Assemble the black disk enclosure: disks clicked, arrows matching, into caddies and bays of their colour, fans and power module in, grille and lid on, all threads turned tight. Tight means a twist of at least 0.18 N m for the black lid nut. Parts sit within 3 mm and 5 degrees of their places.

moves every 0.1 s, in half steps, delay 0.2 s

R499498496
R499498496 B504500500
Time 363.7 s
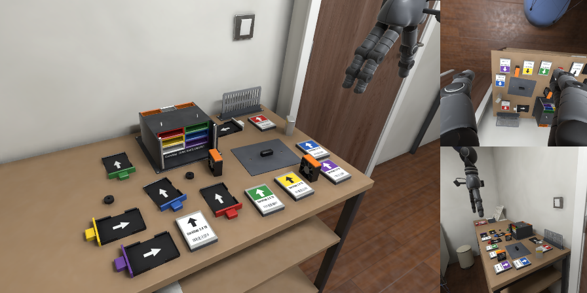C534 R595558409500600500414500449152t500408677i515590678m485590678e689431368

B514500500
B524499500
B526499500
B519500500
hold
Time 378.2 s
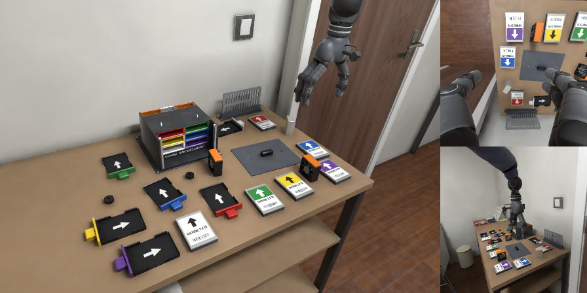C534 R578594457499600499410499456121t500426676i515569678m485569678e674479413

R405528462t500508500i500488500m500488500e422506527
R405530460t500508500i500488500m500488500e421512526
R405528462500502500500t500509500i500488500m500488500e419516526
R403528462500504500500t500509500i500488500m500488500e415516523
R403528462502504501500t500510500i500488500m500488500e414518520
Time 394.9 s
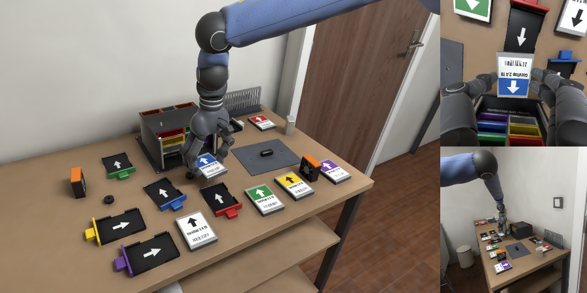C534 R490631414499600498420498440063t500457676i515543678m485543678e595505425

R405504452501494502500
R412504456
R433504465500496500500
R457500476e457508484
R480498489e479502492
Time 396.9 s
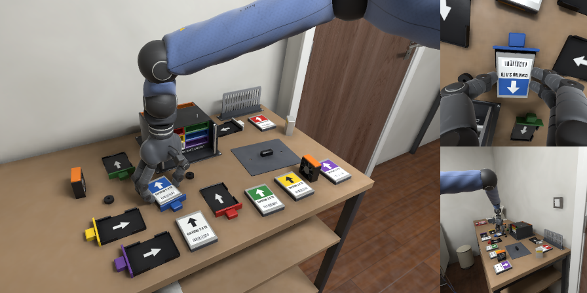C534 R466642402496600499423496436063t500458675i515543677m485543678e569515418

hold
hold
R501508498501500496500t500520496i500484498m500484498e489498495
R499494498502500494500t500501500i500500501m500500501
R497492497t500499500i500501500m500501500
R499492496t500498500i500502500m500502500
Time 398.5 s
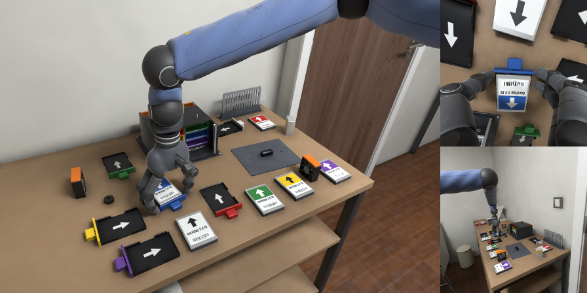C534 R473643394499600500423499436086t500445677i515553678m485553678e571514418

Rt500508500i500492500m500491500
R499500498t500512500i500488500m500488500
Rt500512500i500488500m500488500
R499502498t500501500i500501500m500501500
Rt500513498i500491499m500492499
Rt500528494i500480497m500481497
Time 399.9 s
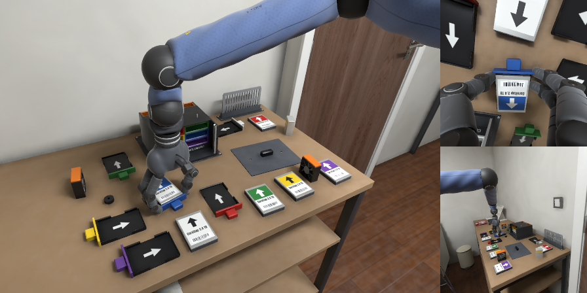C534 R473643394499600500423499436069t500453676i515546678m485544678e571514418

R506460502
R518438509499504502500
R534424519501506502500
R550422528503508503500
R562436537503510503500e576460518
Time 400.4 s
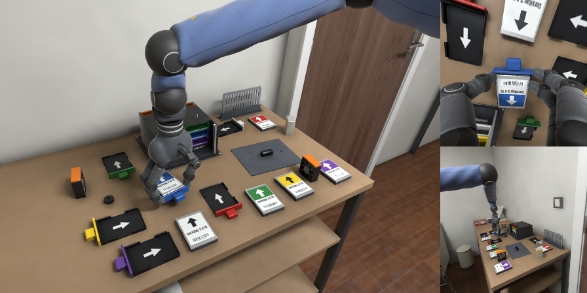C534 R477631396498600500422498438066t500455676i515546678m485541678e578507420

R571454544503512503500e586472521
R576474549505512503500e588486519
R582494551505512503500e590498518
R580508550506510502500e585510516
R570512548506510502500e573514513
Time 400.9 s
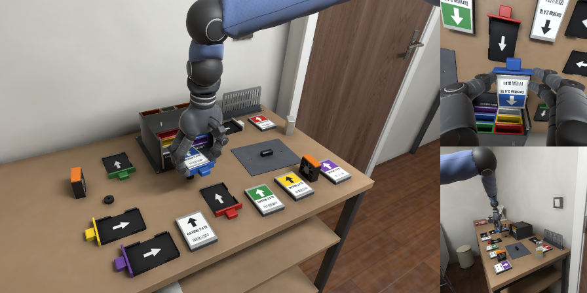C534 R496622408495600504416498446066t500455676i515546678m485541678e600500425

R545512539506508502500e554510508
R519508528e522510504
R502500517502502501500e504508501
Re500502500
hold
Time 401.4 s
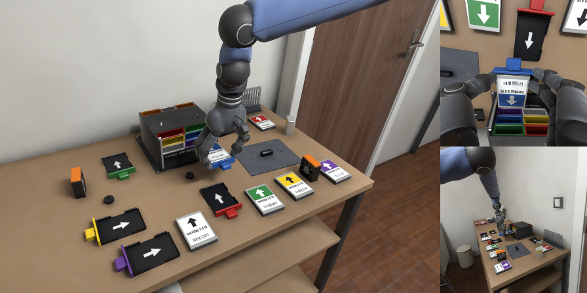C534 R506625419493600507413498450066t500455676i515546678m485541678e612502427

hold
hold
hold
R494498507502500499500
R487498517
R477498533505502497500
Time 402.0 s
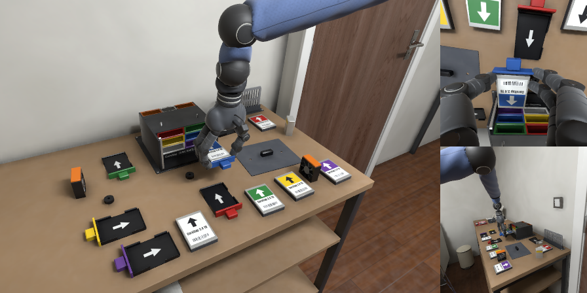C534 R506625419494600508413498451066t500455676i515546678m485541678e611501427

R471498546
R471498548
R474496543e476504498
R478496537e480498497
R478494536
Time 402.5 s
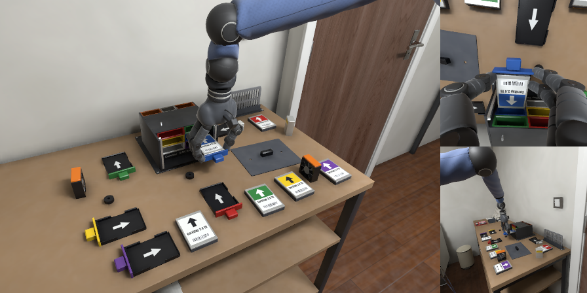C534 R500626430496599509413501451066t500455676i515546678m485541678e605502426

R480496528
R484496521
R493498511
hold
hold
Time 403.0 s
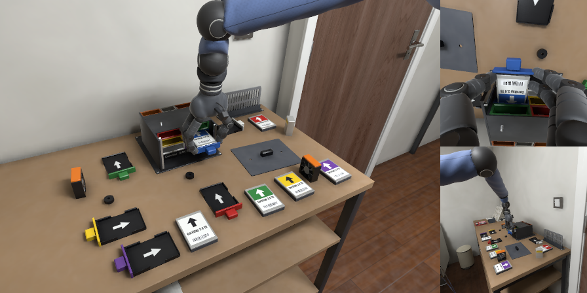C534 R495626438495599509413501452066t500455676i515546678m485541678e601502426

hold
Rt500528493i500475495m500480496
Rt500510499i500491499m500493499
Rt500499500i500501500m500501500
Rt500498500i500502500m500502500
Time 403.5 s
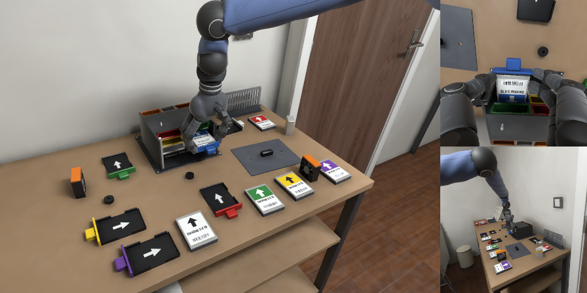C534 R495626438495599510413501451068t500454676i515546678m485542678e601502426

Rt500497500i500503500m500503500
Rt500497500i500504500m500504500
Rt500492500i500508500m500511500
Ri500505500
hold
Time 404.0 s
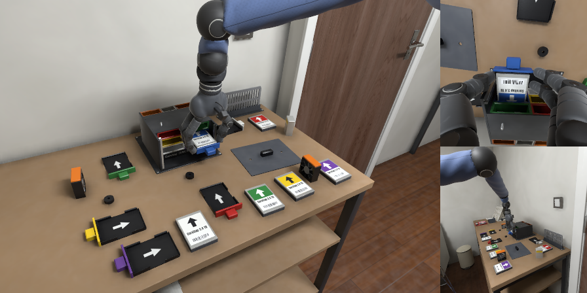C534 R495626438495599510413501451078t500449676i515551678m485548678e601502426

hold
R500498494
R506498485498500499500
R514498471497500497500
R528498448495500497500
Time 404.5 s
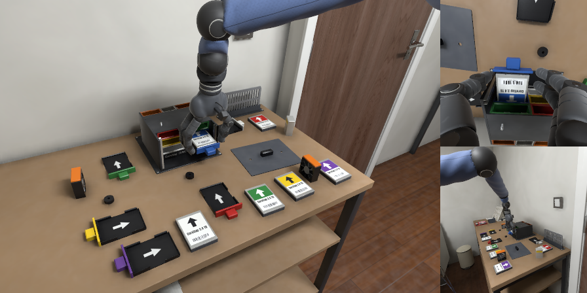C534 R496626436495599509413500452088t500444676i515554678m485554678e601502426

R539500430493500496500
R544502435493500496500e524504504
R542502457493498496500e522502504
R548506490493498496500e536506505
R556510517e546514506
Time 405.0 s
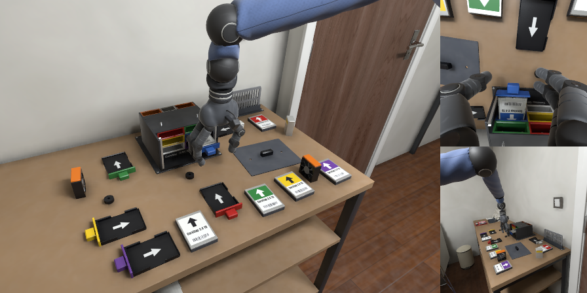C534 R505627424498600504413501451088t500444676i515554678m485554678e608502427

R550510530496498499500e548508505
R535506532
R510502534502500501500
R486496536507500504500
R472494544514500508500
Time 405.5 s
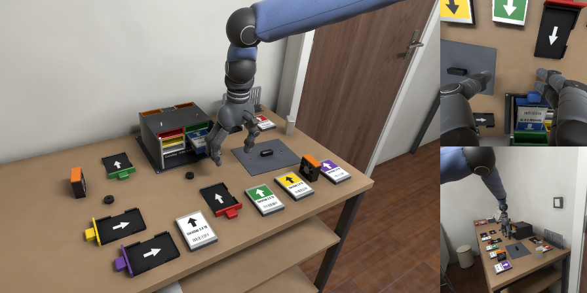C534 R515629431499600502413500450088t500444676i515554678m485554678e617503428

R468494551518500509500
R469498554518502509500
R470498550518502509500e494504500
R475496539512500507500e492502500
R480494528
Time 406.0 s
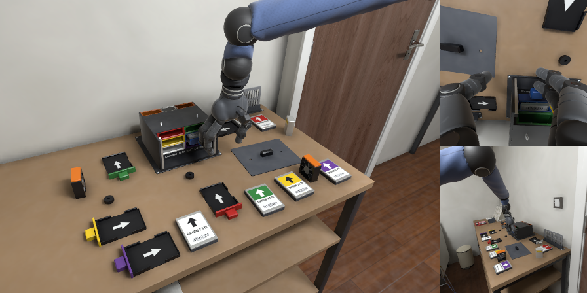C534 R508629444492599515413500450088t500444676i515554678m485555678e616504428

R486496521m500500501
R489498518
R489496518
hold
hold
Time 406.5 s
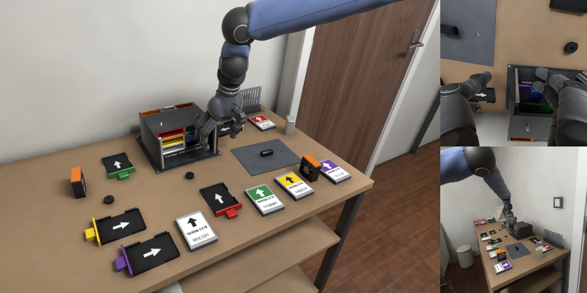C534 R505629448490598516415500447087t500444676i515554678m485554678e614504428

hold
R501496498t500501500m500500501
R509494482i500499499
R523488459i500499500m500499500
R534476441e529484499
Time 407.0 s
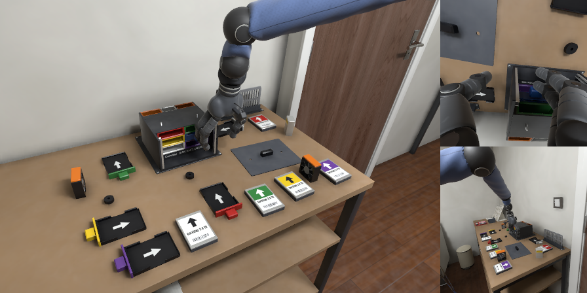C534 R506629448489598517415500448087t500445676i515554678m485554679e616504428

R533454453
R530438481498502499500
R527424515497502497500
R528418543495500497500e531460492
R534424565493500496500e531464492
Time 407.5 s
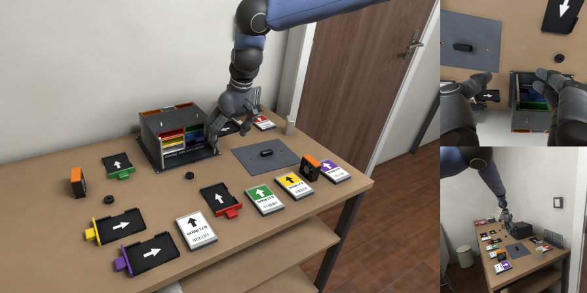C534 R514617441490598517413500450086t500445676i515553678m485553678e625497427

R543440578493500496500e533478494
R552462586493500496500e528492497
R552480593493500496500e521502499
R551492594493500496500e510506501
R551496594495500497500e506508502
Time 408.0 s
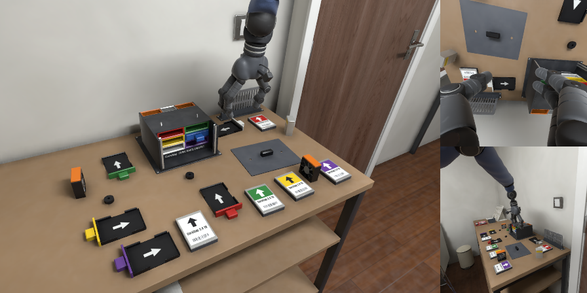C534 R525604462493599510414499450086t500445676i515553678m485553678e633491425

R553496595495500497500e498506501
R554498593495502497500
R550508592495502497500
R549526588495500497500
R543548578497500497500
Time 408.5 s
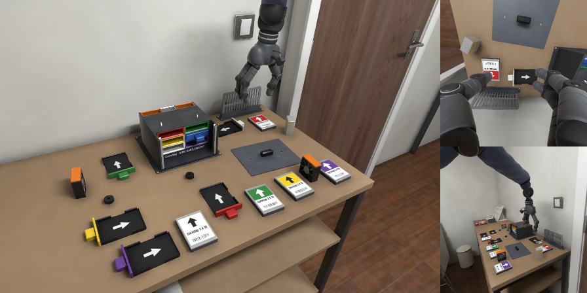C534 R541606490495600502413497450086t500445676i515553678m485553678e633493426

R536568566497500497500
R528584551499500496500e452556510
R519586536501500498500e458560510
R513568520501500498500e469550506
R508544510
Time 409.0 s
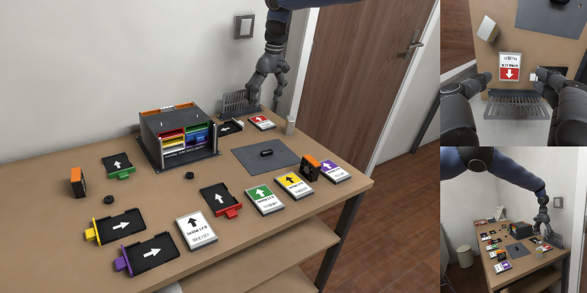C534 R549625505498600498413497450086t500445676i515553678m485553678e623504428

R501518502
R501504498
hold
hold
hold
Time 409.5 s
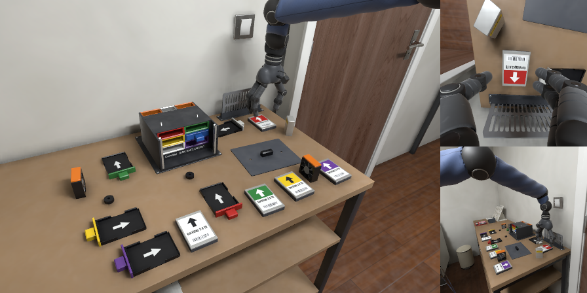C534 R550630506498600499413497450086t500445676i515553678m485553678e622508428

hold
R499508496
R497520497
R499540498
R499552498
R499546498
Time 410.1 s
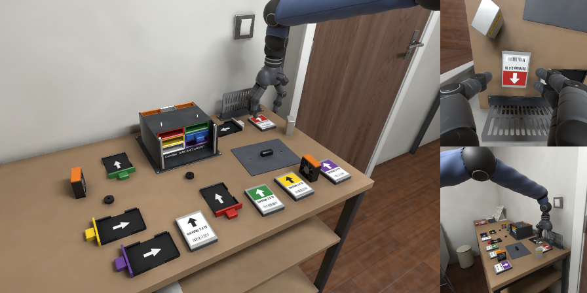C534 R549635506498600499413497450086t500445676i515553678m485553678e621511429

R499530498
R499510498
hold
R501496496
hold
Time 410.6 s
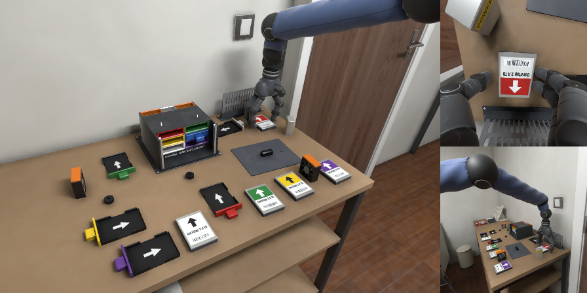C534 R549642506498600499413498450086t500445676i515553678m485553678e620516429

Rt500505501i500496500m500496500
Rt500513501i500488500m500488500
hold
Rt500512500i500500499m500501500
Rt500505499i500497499m500497499
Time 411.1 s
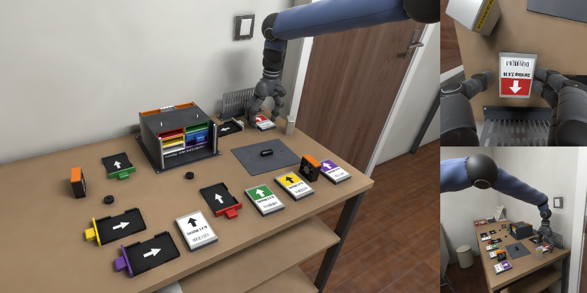C534 R549642506498600499413498450069t500454677i515545678m485545679e620516429

Rt500518495i500486497m500485497
Rt500530491i500472495m500472494
Rt500533490i500472494m500472494
Rt500537488i500468493m500468492
hold
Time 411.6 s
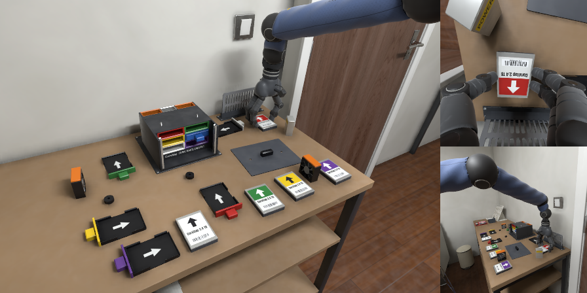C534 R549642506498600499413498450063t500457676i515543678m485543678e620516429

Ri500469493
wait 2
R499480496
R498462491
R492452477
R484452459e509472498
R473458431
R464464410500502500500
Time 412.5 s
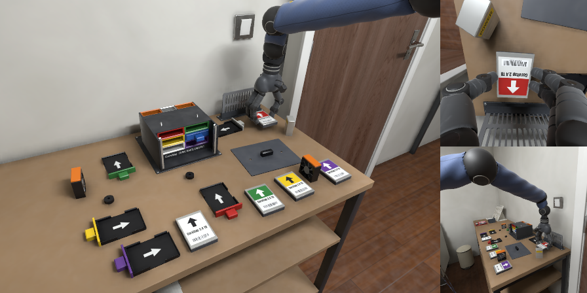C534 R548635502498600499413498450063t500457676i515543678m485543678e623511429

R458476396
R456484393
R457490391e504494499
R455492391e498496499
R457496391498502499500e494502500
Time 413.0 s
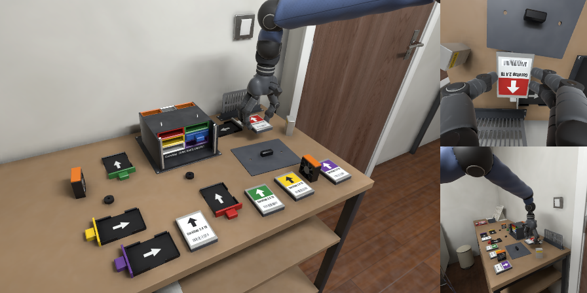C534 R536630474498600500413498451063t500457676i515543678m485543678e630506428

R457498391e489508501
R456498393e481504501
R456496393
R457496391
R457496391498502501500
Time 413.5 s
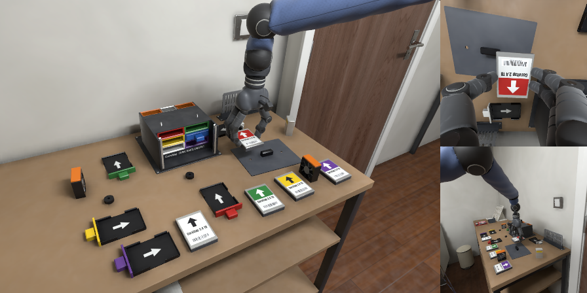C534 R525630446498600500412498452063t500457676i515543678m485543678e628505428

R456496393e463510500
R456496393e459502499
R455500391498500499500
R456504393
R458508396498502499500
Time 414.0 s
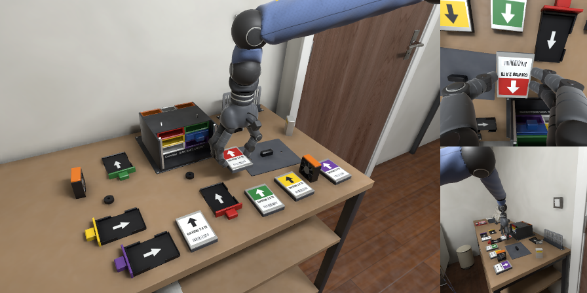C534 R514630418498600499412498453063t500457676i515543678m485543678e618506428

R462512403e445514496
R471510424
R480506449
R490500475
hold
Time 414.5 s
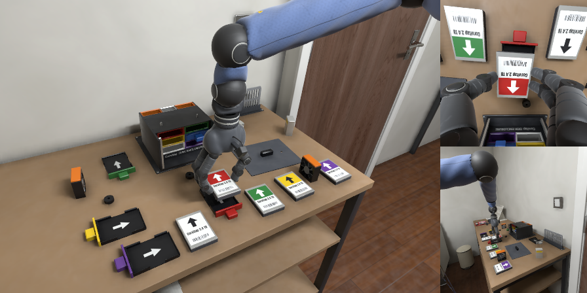C534 R506633399498600499411498454063t500457676i515543678m485543678e605509427

hold
hold
hold
R501510496
R501522496502498501500
R501532496
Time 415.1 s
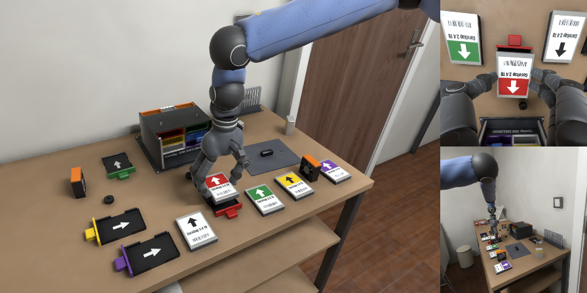C534 R506634399498600499411498454063t500457676i515543678m485543678e605510427

R501534498
R501530498
R501524498
R501520496
R501526496
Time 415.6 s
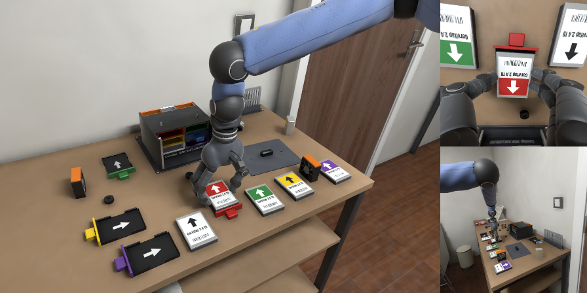C534 R506642399498600499412498453063t500457676i515543678m485543678e604515428

R501528496
hold
hold
R501510498t500520496i500485498m500484498e492504498
R499496498t500500501i500499500m500499500e492492498
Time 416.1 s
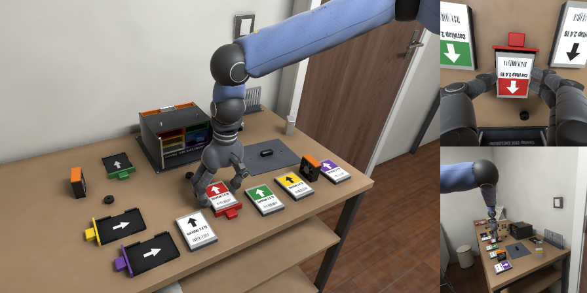C534 R506642398497600500412497453063t500457676i515543677m485542677e604516428

R499494498t500498500i500501500m500501500
R502494494501500498500t500498500i500502500m500502500
R507496483t500498499i500503500m500503500
R512496472t500493500i500508500m500508500
R519498460t500490500i500509500m500509500
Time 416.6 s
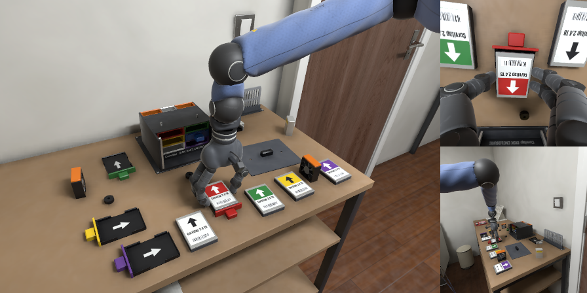C534 R506642398498600499412498453069t500453676i515545678m485545678e604514427

R523500454t500493500i500506500
R518504463t500497500
R510508480
R505506491
Rt500500501
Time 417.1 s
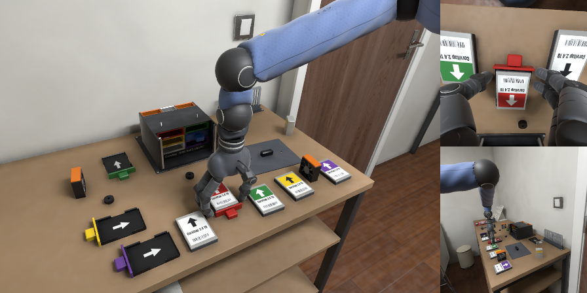C534 R511642389498600500412498453086t500445676i515553678m485553678e605516428

hold
hold
Rt500509500i500491500m500491500
Rt500512500i500488500m500487500
Rt500512500i500488500m500488500
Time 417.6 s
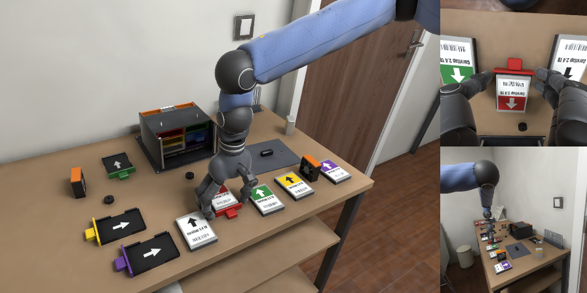C534 R511643389499600500412499452085t500445676i515553678m485553678e604516428

Rt500502500i500500501m500500501
Rt500514498i500491499m500493499
Rt500528494i500481496m500481496
Rt500539490i500471494m500472494
Rm500474494
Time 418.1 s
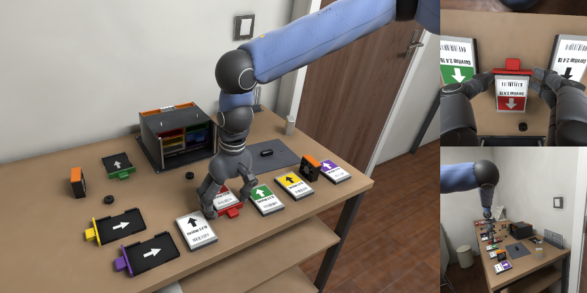C534 R511643389499600500412499453070t500452676i515545678m485543677e604516428

Rt500540489i500469493m500471493
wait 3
R497492497
R496476499e508484500
R486456507
R470442519501498502500
R449434534505498503500i500468493m500474494
